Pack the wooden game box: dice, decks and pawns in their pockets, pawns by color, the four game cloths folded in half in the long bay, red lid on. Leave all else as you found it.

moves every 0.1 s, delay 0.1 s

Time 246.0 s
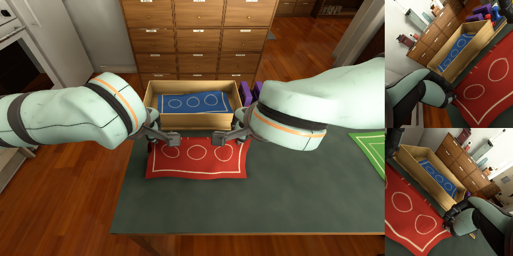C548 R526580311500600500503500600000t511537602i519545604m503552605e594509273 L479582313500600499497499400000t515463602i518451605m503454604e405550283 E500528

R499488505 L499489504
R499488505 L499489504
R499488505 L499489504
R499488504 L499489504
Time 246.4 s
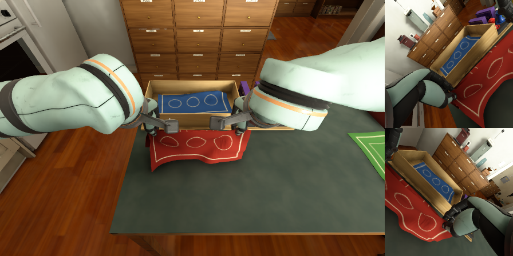C548 R526575314500600499504501600000t511537602i519545604m503552605e594507272 L478578315500600499497499400000t515463602i518451605m503454604e405548283 E500528

R499489504 L499490503e502502501
R499492503 L499493502
R499495502 L500495501
R500496501 L500496500
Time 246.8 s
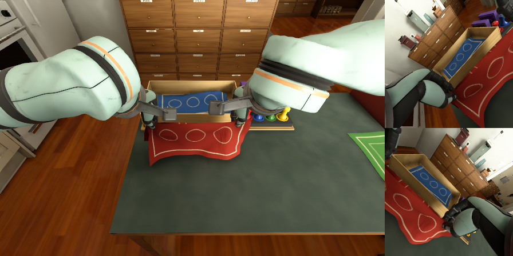C548 R525571316500600499504501600000t511537602i519545604m503552605e594506271 L478575317500600499497499400000t515463602i518451605m503454604e405547283 E500528

hold
hold
hold
hold
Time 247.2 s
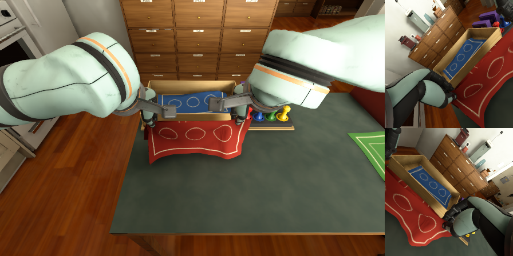C548 R525571316500600500504500600000t511537602i519545604m503552605e594506271 L478574317500600499497499400000t515463602i518451605m503454604e405546283 E500528

hold
hold
hold
hold
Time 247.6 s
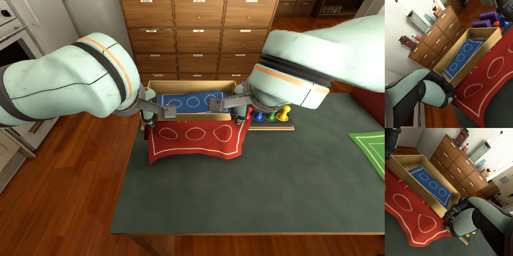C548 R525571316500600500504500600000t511537602i519545604m503552605e594506271 L478574317500600499497499400000t515463602i518451605m503454604e405546283 E500528

hold
hold
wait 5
R500497500 L500497500
R499495502 L500494502
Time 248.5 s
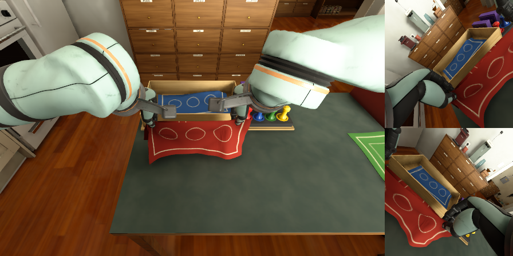C548 R525571316500600500504500600000t511537602i519545604m503552605e594506271 L478574317500600499497499400000t515463602i518451605m503454604e405546283 E500528

R499491504 L500490504
R500487506 L500487506
R500484508 L500484507
R499482510500499499500 L499482508
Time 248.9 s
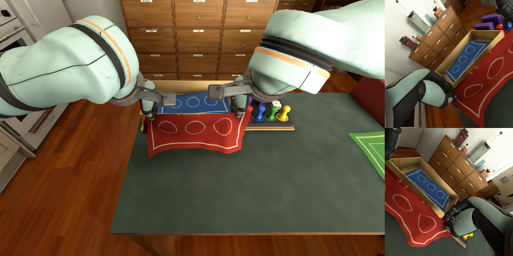C548 R525567319500600499504501600000t511537602i519545604m503552605e593505271 L478570320500600499497499400000t515463602i518451605m503454604e406545284 E500528

R499483512 L499483510501501500500
R499485513501500500500 L499485513
R499487515 L499487515501500500500
R499489517501500500500 L500489516
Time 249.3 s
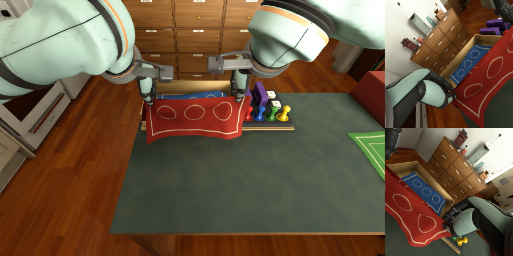C548 R525560325500600500503500600000t511537602i519545604m503552605e592503271 L477563326500600500496500400000t515463602i518451605m503454604e407542284 E500528

R500493518502500500500 L500493517502500500500
R500495518503500500500 L500495518503500500500
R500497518503500500500 L500496518503500500500e509512505
R500498519503500500500 L500497518503500500500
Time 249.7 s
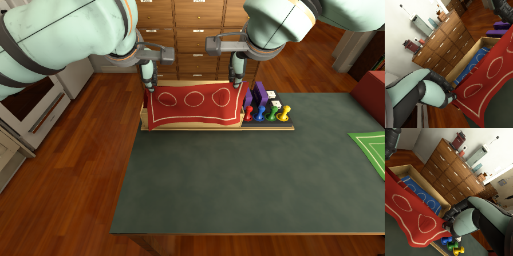C548 R524558333500600502503498600000t511537602i519545604m503552605e589504272 L477561334500600502496502400000t515463602i518451605m503454604e410543286 E500528

R500498519503500500500 L500498518503500500500
R500498518 L500497518503500500500
R500498518502500500500 L500497518503500500500
R500497519503500500500 L500497518
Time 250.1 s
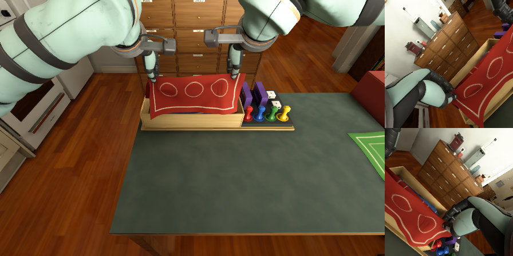C548 R524558342500600505503495600000t511537602i519545604m503552605e587506275 L477560343500600505496505400000t515463602i518451605m503454604e413546287 E500528

R500497519503500500500 L500497518502500500500
R500498518503500500500 L500497518503500500500
R500498518 L500497518503500500500
R501498519502500500500 L500497518503500500500
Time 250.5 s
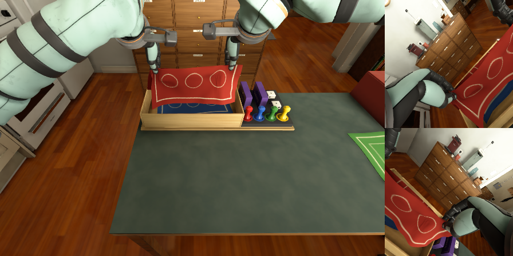C548 R524557351501600508503492600000t511537602i519545604m503552605e583508278 L477560351500600508496508400000t515463602i518451605m503454604e417547289 E500528

R500498519503500500500 L501497518
R500498518503500500500 L500498518502500499500
R500498518503500500500 L500497518503500499500
R500498519 L500497518503500500500
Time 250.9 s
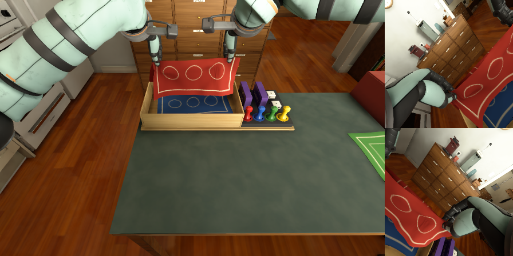C548 R524557360501599511503489599000t511537602i519545604m503552605e580510281 L477559360501599511496511401000t515463602i518451605m503454604e421548290 E500528

R500498519502500500500 L500497518503500500500
R500498518503500500500 L500497518503500500500
R500498518503500500500 L500497517
R500497518503500500500 L500497517503500500500
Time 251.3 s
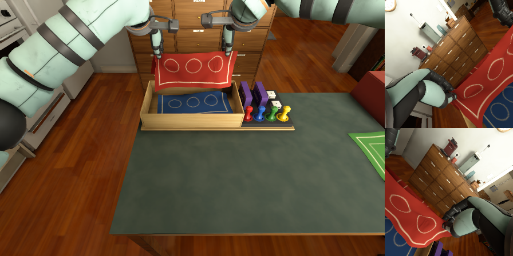C548 R524557369501599514503486599000t511537602i519545604m503552605e575514283 L477559369500599514496514401000t515463602i518451605m503454604e426547291 E500528

R500498518504500500500 L500498518504500500500
R500500518504500500500 L500499518504500500500
R500501518504500500500m501488495 L500499518504499500500
R500501518505500500500 L500500517505500500500
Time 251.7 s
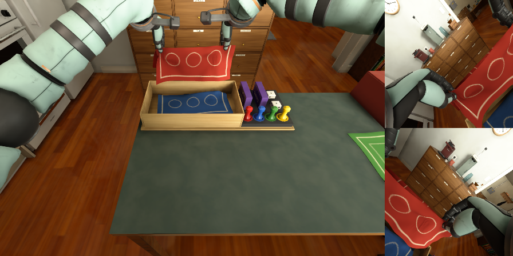C548 R524557378501598518503482598000t511537602i519545604m503552605e570517286 L477559378500598518496518402000t515463602i518451605m503454604e431546292 E500528

R500502518506500499500 L500501517505500500500
R500502517506500499500t505525486m501487494 L500502517506500499500
R501503517506500500500 L500502516506500499500
R500504517507500500500 L500503516506500500500
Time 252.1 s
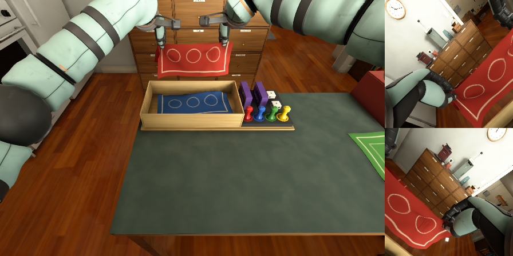C548 R524559387501597526503474597000t511538602i519545604m502549605e564522289 L477560386501597526497526403000t515462602i518451605m503454604e436545293 E500528

R500508515507500500500 L500506515507500500500
R501511512505500500500 L500509513506500500500
R500515507503500500500 L499513509504500500500
R500516503 L500516504
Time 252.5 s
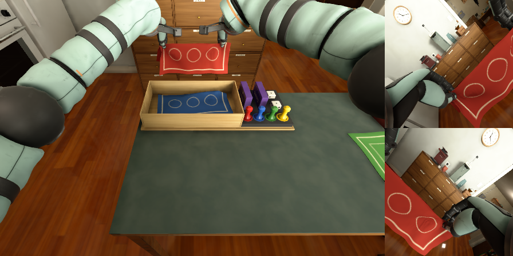C548 R524563394501594533503467594000t511538602i519545604m502549605e559529291 L477564394501594533496533406000t515462602i518451605m503454604e441546293 E500528

R501517497 L500517498
R500516491 L500516492
R501513485 L500512486
R501508481 L499508481
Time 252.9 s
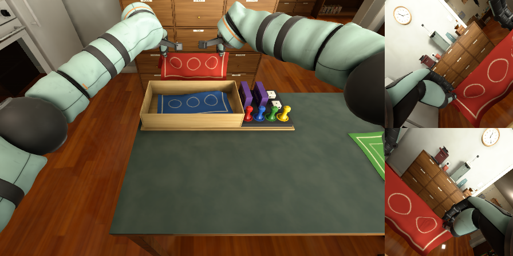C548 R524571393501594534503466594000t511538602i519545604m502549605e560532291 L477572393501594534496534406000t515462602i518451605m503454604e439551293 E500528

R500504478 L499504479
R500501477 L500502479
R501500477 L500500479e485506497
R501501478 L500500478e485504497
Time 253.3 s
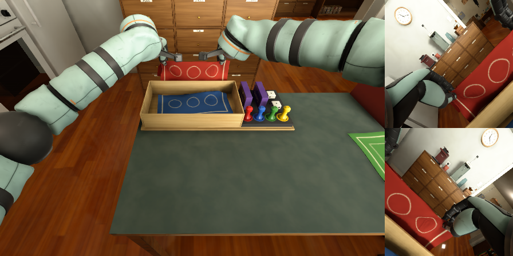C548 R524573385501594534503466594000t511538602i519545604m502549605e569527290 L477574385501594535497535406000t515462602i518451605m503454604e431557292 E500528

R500500479 L499501478
R500501479 L499501479
R500502478 L500502479
R501503479 L500502480
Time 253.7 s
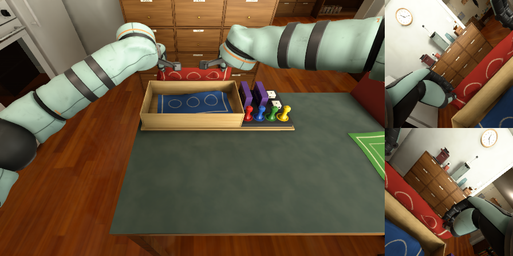C548 R524575376501594534503466594000t511538602i519545604m502549605e575523287 L477575376501594535496535406000t515462602i518451605m503454604e423559290 E500528

R501503481 L500503482
R500503484 L500502484
R500502489 L500502488
R500500493 L500500493
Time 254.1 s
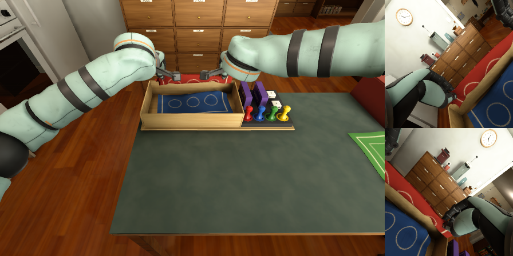C548 R524576369501594534503466594000t511538602i519545604m502549605e579521286 L477577369501594534496534406000t515462602i518451605m503454604e419562288 E500528

R500499496 L500499496
hold
hold
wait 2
R500499498 L500499499
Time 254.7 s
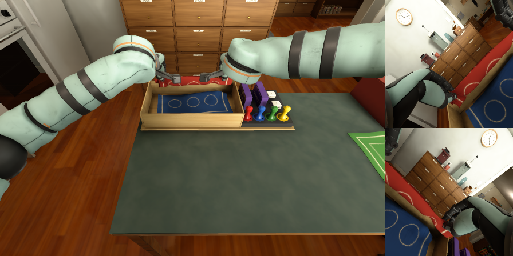C548 R524577367501594534503466594000t511538602i519545604m502549605e580521285 L477577368501594534496534406000t515462602i518451605m503454604e418563287 E500528

R500500497 L500500498499500500500
R501501495499500500500 L500501496
R501502493498500500500 L500502495498500500500
R500503492497500500500 L500504495497500500500
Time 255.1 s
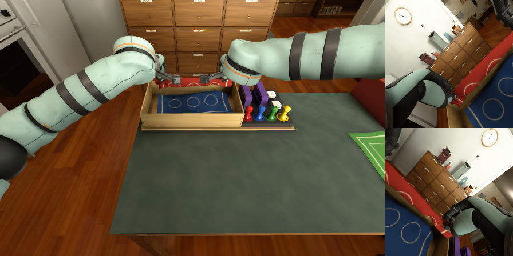C548 R524578366501594533503467594000t511538602i519545604m502549605e580521285 L477578367501594533496533406000t515462602i518451605m503454604e418563287 E500528

R500504492497500500500 L500505495497499500500
R501504492497500500500 L499505494497499500500
R501504492497500500500 L500505494497500500500
R500504491497500500500 L500504494497500500500
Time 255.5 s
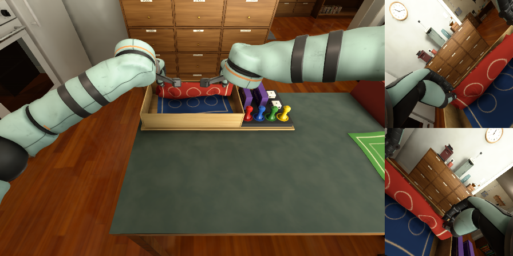C548 R524580363501596529503471596000t511538602i519545604m502549605e581521285 L477581365501596528497528404000t515462602i518451605m503454604e418564287 E500528

R500505491497500500500 L500504494497500500500
R500504492497500500500 L500504494
R500504492497500500500 L500504494498500500500
R500504492496500500500 L500504494498500500500
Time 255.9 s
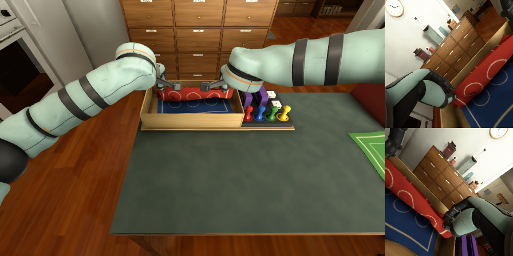C548 R524583360501597524503476597000t511538602i519545604m502549605e581521285 L477584363501597525497525403000t515462602i518451605m503454604e417565287 E500528

R501504492496500500500 L500504493498500500500
R501504492497500500500i498483491 L499504494498500500500
R500503493497500500500 L500503495498500500500
R500502495 L500501496
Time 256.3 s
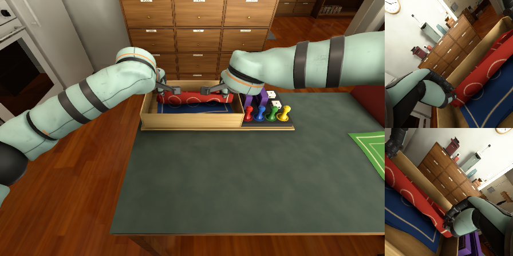C548 R525585357501598519503481598000t511538602i518546604m502549605e582521285 L477586361501598522497522402000t515462602i518451605m503454604e416566286 E500528

R500500497499500500500i499482491 L500500497499500500500
R501499498
hold
Rt506525486
hold
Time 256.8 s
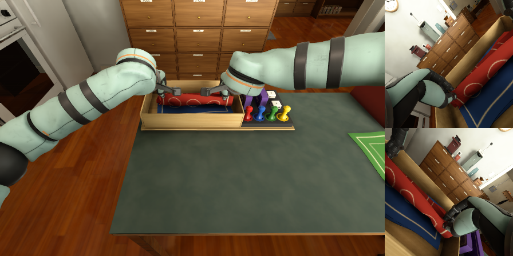C548 R525586356501598517503483598000t511538602i518546604m502549605e582521285 L477587360501598520497520402000t515462602i518451605m503454604e416566286 E500528

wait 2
R500499498 L500499498
R500501497499501500500 L500500497
R500503496498501500500 L499502497
R500504496498500500500 L499504496
R500505495497500500500 L499506495
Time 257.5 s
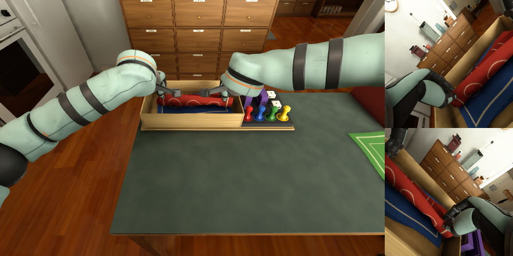C548 R525587355501599516504484599000t511538602i518546604m502549605e582521285 L477588360501598521497521402000t515462602i518451605m503454604e416567286 E500528

R500506494497500501500 L500506495
R500507494497500501500 L500506495
R500507494497500500500 L500506495
R500506495 L500505495
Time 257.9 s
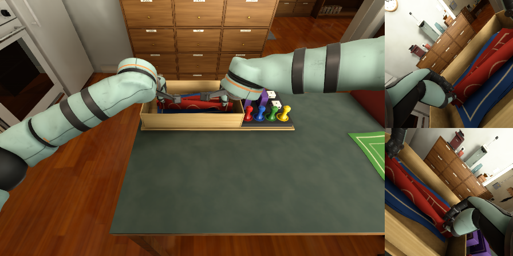C548 R524590353500599512504488599000t511538602i518546604m502549605e582522285 L477591358501598520497520402000t515462602i518451605m503454604e415569285 E500528

R500505495499500500500 L500505495
R500503496499500500500 L500503496
R501502497499500500500 L500501498
hold
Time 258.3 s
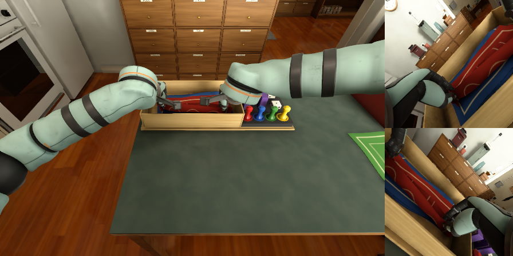C548 R524593351500600509504491600000t511538602i518546604m502549605e582523286 L477594357501598521497521402000t515462602i518451605m503454604e414571284 E500528

hold
R500498499
hold
L500498499501500500500
Rt505516491i499488494m502493496 Lt501484491i499515493m500504497
Rt503498499i499501499m502501499 Lt499502499i500502498m500495500
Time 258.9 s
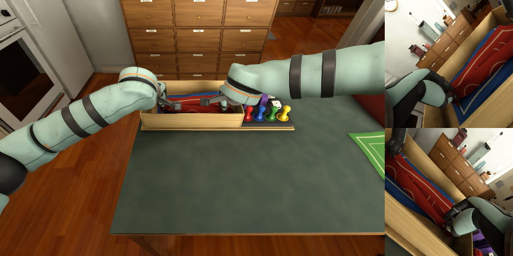C548 R524594351500600509504491600000t511538602i518546604m502549605e582524286 L477594357501598521497521402000t515462602i518451605m503454604e414571284 E500528

Rt502485502i499510501m501506500 Lt498515502i500493500m500490501
Rt502483503i499512501m500507500 Lt498517502i500491500m501489501
Rt501484502i499510501 Lt499516502i500491501m501491501
Rt500493501i500504500m500503500 Lt500507501i500496501m500497501
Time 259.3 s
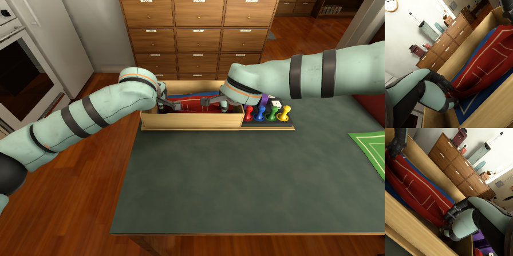C548 R524594351500600509504491600017t513525604i518555605m503555605e582524286 L477594357501598521497521402019t513475604i518444605m503444605e414571284 E500528

Rt500499500 Lt500502500
Ri500499500 Lt500499500i500501500m500501500
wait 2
R500497499 L500497498
R500495499 L500495498499500500500
R500491500499500500500 L500491499498500500500e503492504
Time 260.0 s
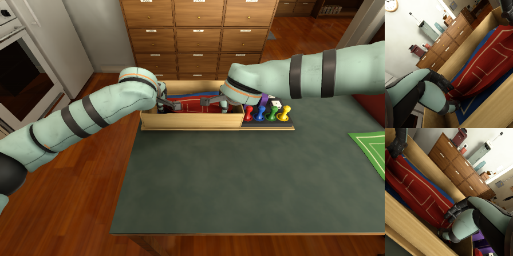C548 R524594351500600509504491600022t513522604i517557605m503557605e582524286 L477594357501598521497521402024t513479604i518442605m504443605e414571284 E500528

R500488500498500500500 L500487500497500501500
R500485500 L500485500497500501500
R501483501499500500500 L501483499497500500500
R501483501499500500500 L500483499497500500500
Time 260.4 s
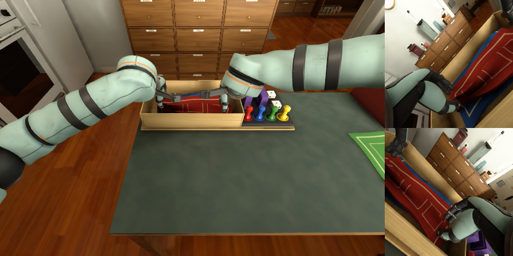C548 R524589352500600507503493600022t513522604i517556605m503557605e582521285 L477590357500598517497517402024t513479604i518442605m504443605e415567286 E500528

R500484500499500500500 L500482499497500500500
R500483500499500500500 L500483499497500500500
R500483501 L500483500497500500500
R500483501 L500483499497500500500
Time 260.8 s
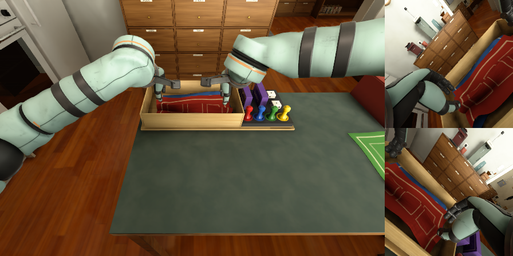C548 R524582352500600505503495600022t513522604i517556605m503557605e582518284 L477583357500599513497513401024t513479604i518442605m504443605e416562287 E500528

R500484500 L501482499497500500500
R500485500 L500484499498500500500
R500487500 L500486499498500501500
R500490500 L500490499
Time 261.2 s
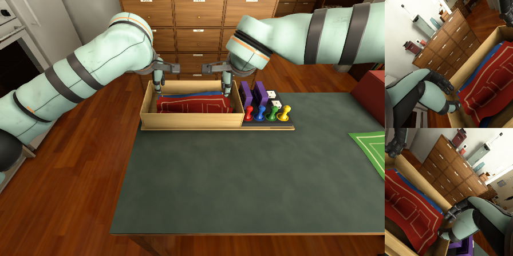C548 R524576353500600505503495600022t513522604i517556605m503557605e582516282 L477576357500600508497508400024t513479604i518442605m504443605e418558288 E500528

R500494499 L500493499
R500497499
hold
hold
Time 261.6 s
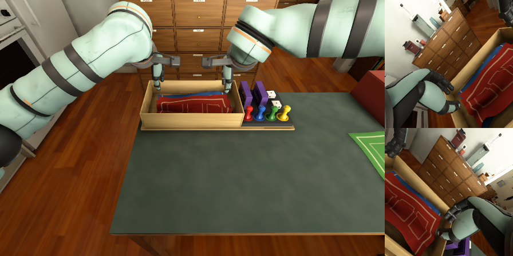C548 R524574353500600505503495600022t513522604i517556605m503557605e582515282 L477574357500600507497507400024t513479604i518442605m504443605e419556289 E500528

R500497496t500496500i500504500m500503500 L500497496t500503500i500497500m500497500
R501495493500499500500t500491500i500509500m500509500 L500495492499500499500t500509500i500492500m500491500
R501492488499498500500t500486500i500514500m500514500 L500493485498499499500t500514500i500486500m500486500
R501489483498498500500t500488500i500512500 L501491479497498500500
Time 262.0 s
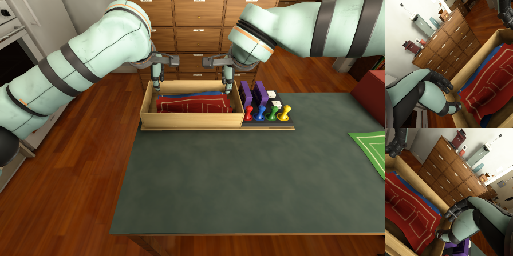C548 R525573352500600505502495600033t513517604i517562605m503563605e583514281 L477573355500600506497506400034t513484604i518437606m504437605e418556289 E500528

R501489478498498500500m500507500 L501489475497498500500
R502491474498498500500 L500489472497498500500
R501493473 L500492469
R500495473 L500495469
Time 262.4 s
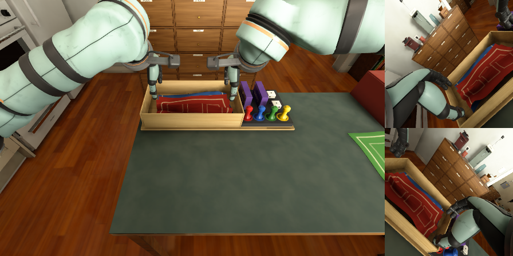C548 R525569342500600502499498600052t513507604i517572605m503572605e587510278 L477569344500600502500502400052t513493604i518428605m504428605e415552288 E500528

R500497475 L500497472499500500500
R500499479 L500498476
R500499485 L500498482
R500498491 L500498489
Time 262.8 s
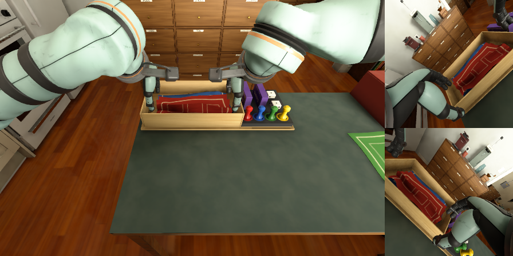C548 R525569333500600502499498600053t513507604i517572605m503572605e591508275 L477569333500600502500502400053t513493604i518428605m504428605e410549286 E500528

R500499495 L500498495
hold
hold
R500498499
hold
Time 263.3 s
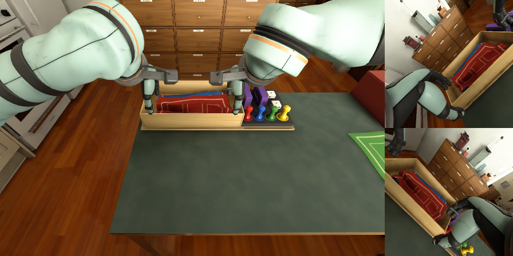C548 R525569331500600502500498600053t513507604i517572605m503572605e591507274 L477569331500600501500501400053t513493604i518428605m504428605e409548285 E500528

hold
B500498500
B500493500
B500486500
L503498498 B500479500
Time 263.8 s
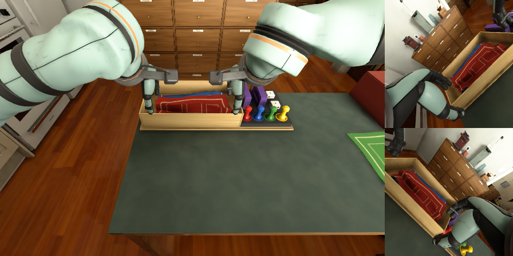C548 R525568331500600502500498600053t513507604i517572605m503572605e591507274 L478569331501600501500501400053t513493604i518428605m504428605e410548285 E500528

B500471500
B500464500
B500458500
B500453500
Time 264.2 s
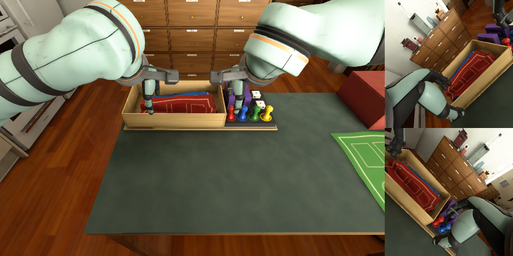C548 R525569331500600502500498600053t513507604i517572605m503572605e590507274 L478569331500600501500501400053t513493604i518428605m504428605e408548286 E500528

B500447500
B500442501
B500438501
B500435500
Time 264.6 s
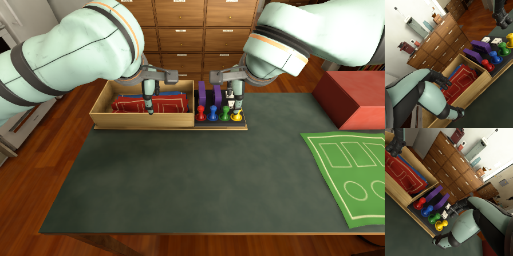C548 R525569331500600502500498600053t513507604i517572605m503572605e588507274 L478569331500600501500501400053t513493604i518428605m504428605e406548286 E500528

B500432500
B499430500
B499429500
B500429500
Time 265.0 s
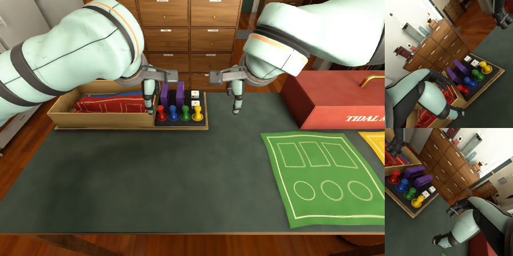C548 R525569331500600502500498600053t513507604i517572605m503572605e587507274 L477569331500600501500501400053t513493604i518428605m504428605e405548285 E500528

B500429500
B500431500
B500433500
B500436500
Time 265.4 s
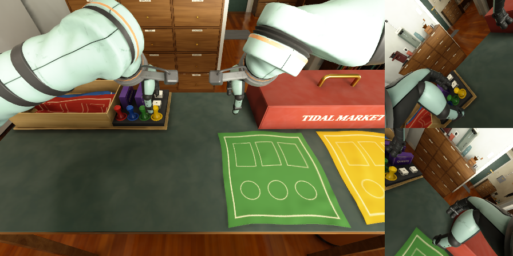C548 R525569331500600502500498600053t513507604i517572605m503572605e587507274 L477569331500600501500501400053t513493604i518428605m504428605e405548285 E500528

B500439501
B500444501
B500449500
B500454500
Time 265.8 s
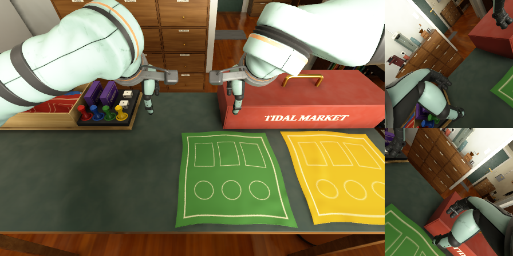C548 R525569331500600502499498600053t513507604i517572605m503572605e588507274 L477568331500600501500501400053t513493604i518428605m504428605e406548285 E500528

L498499499 B500460500
B500466500
B500474500
B500481500
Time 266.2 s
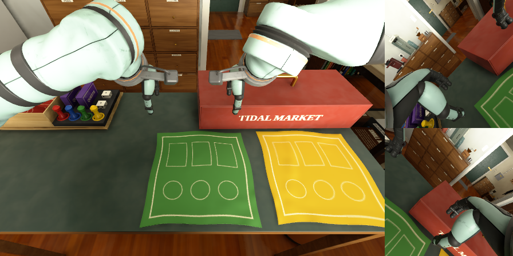C548 R525569331500600502500498600053t513507604i517572605m503572605e589507274 L477569331500600501500501400053t513493604i518428605m504428605e407548285 E500528

B500488500
hold
hold
hold
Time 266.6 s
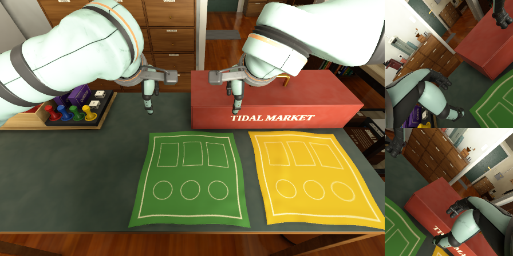C548 R525569331500600502499498600053t513507604i517572605m503572605e590507274 L477569331500600501500501400053t513493604i518428605m504428605e408548285 E500528

R499499496 L499499496
R501500492 L501500492
R501501487 L501501487
R500502482 L499501482
